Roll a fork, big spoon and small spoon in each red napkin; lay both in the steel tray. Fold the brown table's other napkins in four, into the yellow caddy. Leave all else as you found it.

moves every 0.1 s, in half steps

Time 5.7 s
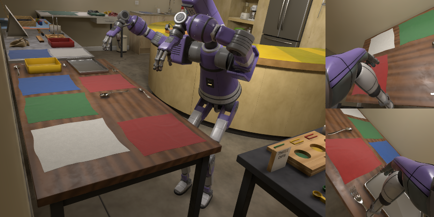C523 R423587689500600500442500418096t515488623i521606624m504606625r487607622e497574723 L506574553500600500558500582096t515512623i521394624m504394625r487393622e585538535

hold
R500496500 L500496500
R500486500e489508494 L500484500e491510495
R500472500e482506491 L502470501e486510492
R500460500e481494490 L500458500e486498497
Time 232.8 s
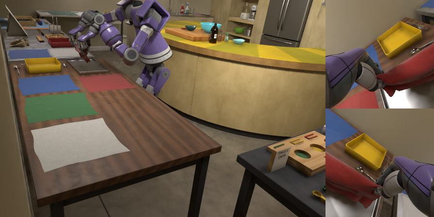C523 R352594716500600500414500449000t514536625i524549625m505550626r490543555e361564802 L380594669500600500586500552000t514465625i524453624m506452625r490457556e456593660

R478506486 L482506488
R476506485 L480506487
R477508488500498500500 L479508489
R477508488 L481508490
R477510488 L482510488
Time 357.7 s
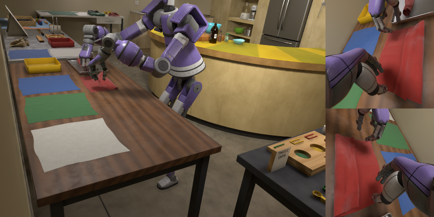C523 R395609638503599515486515402033t515523624i524571625m507571625r490540566e424581718 L421609596515599496592485464033t515477625i524429625m507429626r490460566e503587591

R488504496492466498500 L489504492505536507500
R489506494492466498500 L489508494505534507500
R490508497491468500500 L489508494505534507500
R490510497491468500500 L490510493506534506500
R490512497491466500500 L489512494506534506500
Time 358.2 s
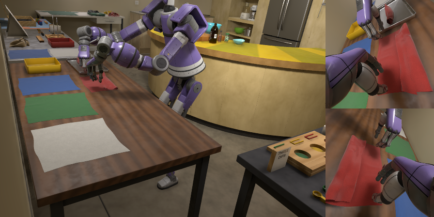C523 R392611637501600507517507402033t515523624i524571625m507571625r490540566e423579716 L418611594507600497576493436033t515477625i524429625m507429626r490460566e499583590

R490514497491466500500 L491514495505536507500
R490516497492466498500 L491516495503536506500
R493516496494470499500 L492514494503532506500
R495512497496478500500 L493512496503524504500
R498506499497486501500 L496508498501514503500
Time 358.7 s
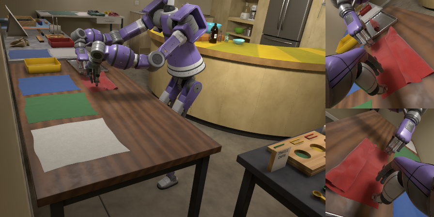C523 R390615636501600501544500410033t515523624i524571625m507571625r490540566e423576711 L416615592501600500554499416033t515477625i524429625m507429626r490460566e494579591

R499504502
hold
R500500500
hold
R496502498 L498502499
R493506496 L494506499
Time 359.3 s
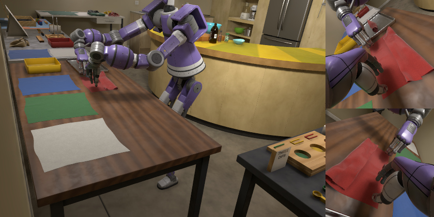C523 R390615636500600500546500411033t515523624i524571625m507571625r490540566e422576710 L415615592500600500552500415033t515477625i524429625m507429626r490460566e493578591

R489510492 L488512498
R485516490 L486516497
R486520492 L488520498
R489522494 L489522499
R493520496 L492520498
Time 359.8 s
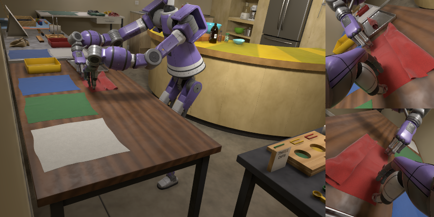C523 R387619634501600500546500411033t515523624i524571625m507571625r490540566e423574706 L412619592500600500552500415033t515477625i524429625m507429626r490460566e490577593

R495516497 L494516499
R496510498 L496510500
L498504499
L500500500500500500500
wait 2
R500502500 L500502500
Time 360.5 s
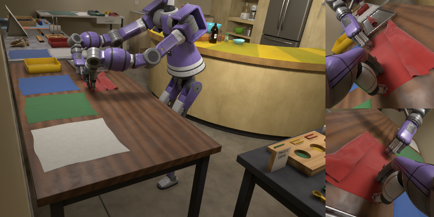C523 R386622633500600500546500411033t515523624i524571625m507571625r490540566e423574704 L411622591500600500552500415033t515477625i524429625m507429626r490460566e489576593

R500506500 L500506500
R500508500 L500508500
R500510500 L500510500
Rt500501500
Rm499499500
L501510498t500499500
hold
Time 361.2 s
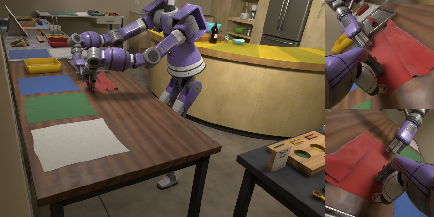C523 R386622633500600500546500411033t515523624i524571625m506570625r490540566e423574704 L411623592500600500552500415033t515477625i524430625m507430625r490460566e489576594

R500508500
Lt500498499m499500500
Rt500502500
L501508498
hold
Rm501500500 Li501500500
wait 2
Rt500502500 Lt499501501
Rt500506500i500496500m500495500 L500508500t500497500i500504500m501504500
R502508496t500505500 L499508502
R503508495t500505500i499496500m499495500 L498510504t500496500i500504500m500505500
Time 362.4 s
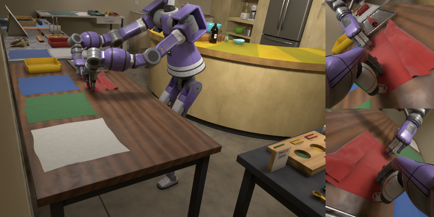C523 R386622633500600500546500411027t515525625i524568625m507567625r490540566e423574704 L411623592500600500552500415027t515475624i524432625m507432625r490460566e489576594

R503510495t500505500i500496500m500495500 L498510504i500504500m500505500
R503510495t500505500i500496500m500495500 L498510504t500497500i500504500m500505500
R503508495t500506500i500496500m500495500 L498510504t500496500i500504500m500505500
R503510495t501506499i500496500m500495500 L498510504i500504500m500505500
R504510493t501507499i500496500m500495500 L497510505t500496500i500504500m500505500
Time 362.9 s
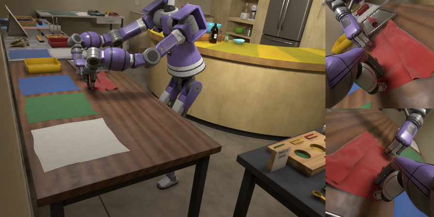C523 R387622632500600500546500411016t514529625i524562625m506559625r490540566e423574703 L410623593500600500552500415017t515471624i524438625m506440625r490460566e488576594

R504508493i500495500m500495500 L497510505t500496500i500504500m500505500
R503508495i500496500m500495500 L497510505t500496500i500504500m500505500
R503508495t500504500i500496500m500495500 L497510505t500495500i500504500m500505500
R503508495i500496500m500495500 L497510505t500495500i500504500m500505500
R502510496t500504500i500496500m500495500 L498510504t500494500i500504500m500505500
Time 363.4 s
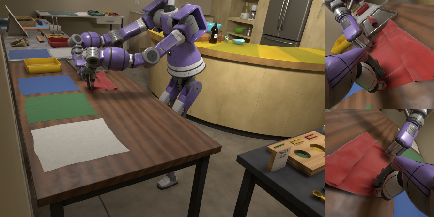C523 R388622630500600500546500411003t515535624i524555625m507551625r490540566e424574702 L409623594500600500552500415007t515468625i524445625m507447625r490460566e488576595

R501510498t500504500i500496500m500495500 L499510502t500494500i500504500m500506500
Rt500505500i500495500 Lt500493500i500505500m500505500
Rt500504500i500495500m500499500 L500510500t500493500i500505500
Rt500503499i500497499m499498499 Lt500497499i499505499m499501499
R499510502t501509498i499498499m499495498r500500499 Lt501491497i499503499m499505498r500500499
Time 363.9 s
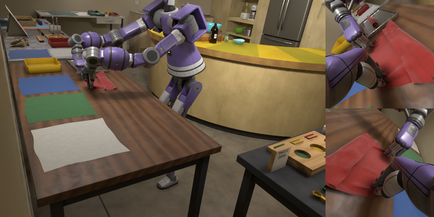C523 R388622630500600500546500411000t515536625i524548625m507549626r490540566e424574702 L409622595500600500552500415000t514465626i524451625m507450626r490460566e487576595

Rt501513496i498497499m499493497r500500497 Lt501486496i498504499m499507497r500500498
Rt501514495m499492496 Lt502483495i498505498m499508496r500500497
Ri499496498r500500497 Lr500500497
Rr500500497 Lr500500497
Lr500500497
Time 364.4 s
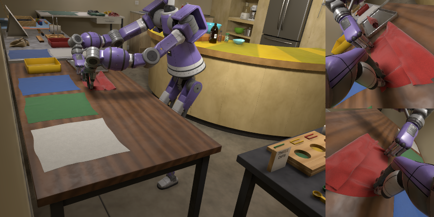C523 R388622630500600500546500411000t516538624i524548625m506548626r490540562e424574702 L409622595500600500552500415000t514463625i524451625m506451626r490460562e487576595

Rr500500497 Lr500500497
Lr500500497
R499504502r500501497 L503506499r500499497
R501496503 L504496500
R503484504r500501498 L505484503r500499498
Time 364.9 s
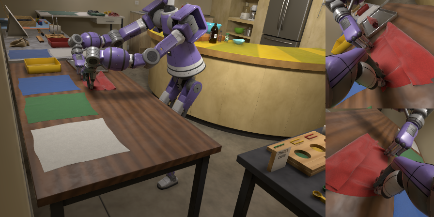C523 R388622630500600500546500411000t516539624i524549625m506548626r490541558e424575703 L410622595500600500552500415000t514463625i524451625m506450626r490459558e488577595

R507472504r500501498 L507472504r500499498
R511468506 L511468506
R513468509r500501499 L514468508501500498500r500498499
R515470510r500501500 L516470509
R518470512 L518468512
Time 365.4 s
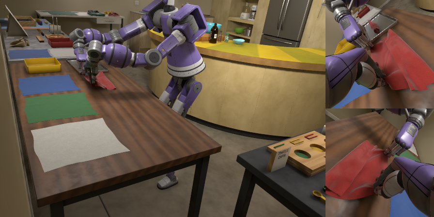C523 R391613632500600500546500411000t516539624i524549625m506548626r490542556e423575707 L413614596501600500552500415000t514463625i524451625m506450626r490457556e491578593

R521474511 L520472513
R522478514 L523478512
R522480514 L523482512
R524484515 L524484515
R526486514 L525486516
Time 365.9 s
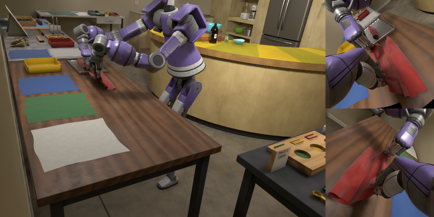C523 R397607636500600500546500411000t516539624i524549625m506548626r490543556e423577713 L419607600501600500552500415000t514463625i524451625m506450626r490457556e496581591

R528488515 L527488517
R531490519 L529490518
R533492520 L531492519
R529494518 L529494518
R521498511 L523498512
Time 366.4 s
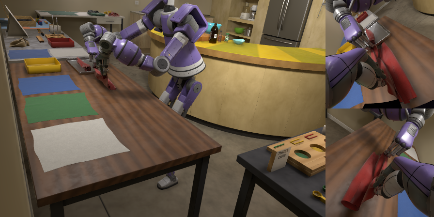C523 R405604640500600500546500411000t516539624i524549625m506548626r490543556e424580720 L426604605501600500552500415000t514463625i524451625m506450626r490457556e502585590

R512500507 L514500508
R505500503
hold
hold
hold
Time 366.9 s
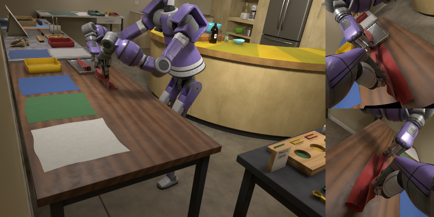C523 R407604641500600500546500411000t516539624i524549625m506548626r490543556e425581721 L428604606501600500552500415000t514463625i524451625m506450626r490457556e503586590

hold
hold
R506502506 L509502505
R515504510 L518504509
R524506515 L522506514
R527510517 L525508516
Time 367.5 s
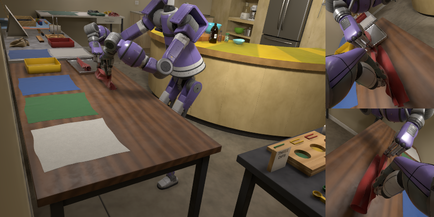C523 R410605644500600500546500411000t516539624i524549625m506548626r490543556e426583724 L432605608501600500552500415000t514463625i524451625m506450626r490457556e506588590

R527512517 L527510517
R528512515 L528512515
R527512517 L526514514
R525514516 L524514515
R524518515501502498500 L524516515
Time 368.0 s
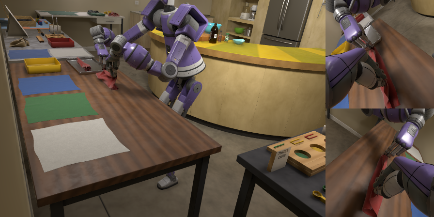C523 R417609648500600500546500411000t516539624i524549625m506548626r490543556e429586730 L439609613501600500552500415000t514463625i524451625m506450626r490457556e513592591

R522520514 L525520513
R523524512 L523524512
R521526511 L520524513
R518526512 L518526512
R517526511 L518528509
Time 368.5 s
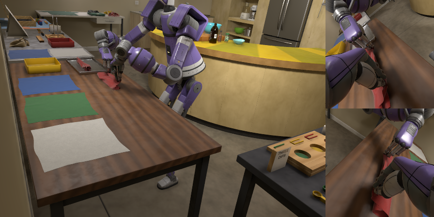C523 R423615651501600500545500411000t516539624i524549625m506548626r490543556e433589736 L445615616501600500552500415000t514463625i524451625m506450626r490457556e520596592

R514530508 L514530508
R511530506 L511528506
R509524505 L509524505
R505516503 L504516505
L502508501
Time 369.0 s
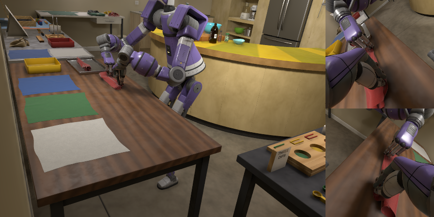C523 R425621653501600500545500411000t516539624i524549625m506548626r490543556e436592739 L447621618501600500552500415000t514463625i524451625m506450626r490457556e524598594

L500504500
hold
hold
hold
R500502500
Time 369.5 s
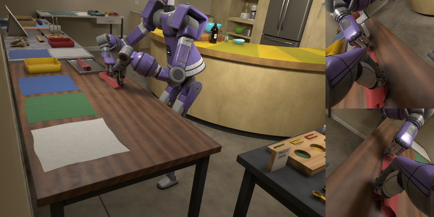C523 R425621653501600500545500411000t516539624i524549625m506548626r490543556e436592739 L447622618501600500552500415000t514463625i524451625m506450626r490457556e525598594

L500502500
R500504500
L500504500
R500504500
L500504500
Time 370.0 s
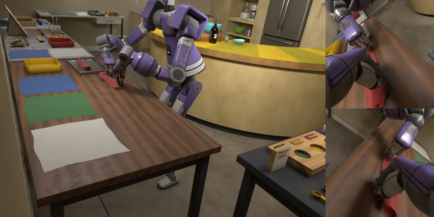C523 R425622653501600500545500411000t516539624i524549625m506548626r490543556e436592739 L447622618501600500552500415000t514463625i524451625m506451626r490457556e525599594

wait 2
Rm500494497
R498502504t500505498i499502500m500501499r500499502 L501502498t502491497i500499500m500501498r500501502
R497502505t499493500i500511501m500513500r500498506 L503502495t501504499i501488502m500488500r500503506
R497502505t499485500i500518501m500519500r500498508 L503502495t501513499i500481500m500484499r500502506
R497500505t499483501m500516500r500498507 L503502495t500516500i500483500m499484499r500501506
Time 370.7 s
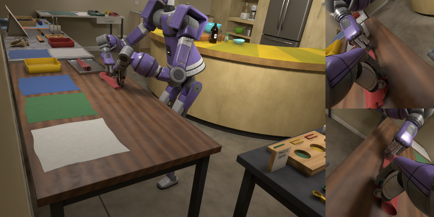C523 R425622654501600500545500411017t515530624i524562626m506562625r490540563e436592739 L447622617501600500552500415017t515470624i524438626m506438625r490459561e525599594

R497500505i500512500m500515500r500500504 L503502495t500511500i499487499m500487500r500501505
R497500505t500495500r500500502 L503500495t500504500m500493500
R497500505t500499500m500503500 L503500495i500498500m500497501r500500502
R497500505 L503500495
R497500505t500501500 L503502495
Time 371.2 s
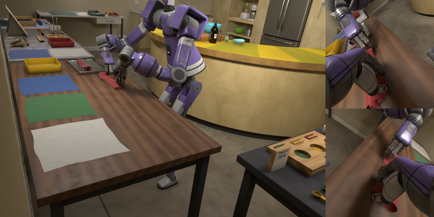C523 R424622655501600500545500411033t515523624i524570625m506571625r490540566e436592741 L448622615501600500552500415032t515476624i524430626m506429625r490460566e526598593

R497502505 L503502495
R497502505 L505504496
R498502504 L505504496m500501500
R499504502
hold
